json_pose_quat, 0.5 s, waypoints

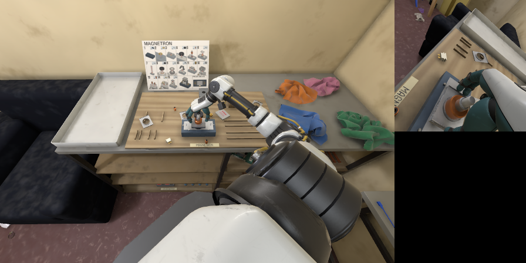R 428 -389 97, -2 3 -100, 63 77 1, 65, tips 15 7 124, 23 87 125, 7 86 125, -10 40 66, -21 39 59. Base. Head -41 53. Camera 47 -54 677, 45 -39 -80, -65 -76 0
{"arm": {"position": [0.428, -0.389, 0.097], "rotation": [0.012, -0.337, -0.941, -0.009], "gripper": 0.065, "thumb": [0.015, 0.007, 0.124], "index": [0.023, 0.087, 0.125], "middle": [0.007, 0.086, 0.125], "ring": [-0.010, 0.040, 0.066], "little": [-0.021, 0.039, 0.059]}, "base": [0.000, 0.000, 0.000], "head": [-0.710, 0.926]}

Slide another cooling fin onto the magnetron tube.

{"arm": {"position": [0.428, -0.389, 0.127], "thumb": [0.014, 0.006, 0.124], "middle": [0.007, 0.086, 0.126], "ring": [-0.010, 0.041, 0.066], "little": [-0.021, 0.040, 0.059]}, "head": [-0.709, 0.926]}
